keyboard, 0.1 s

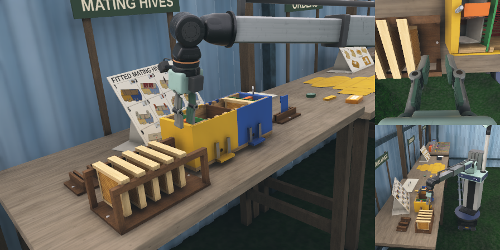R -30 237 768, -12 98 14, 75 0 66, 28. Camera 408, -3 31 95, 100 10 0

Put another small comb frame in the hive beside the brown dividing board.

> a7 f4 s11
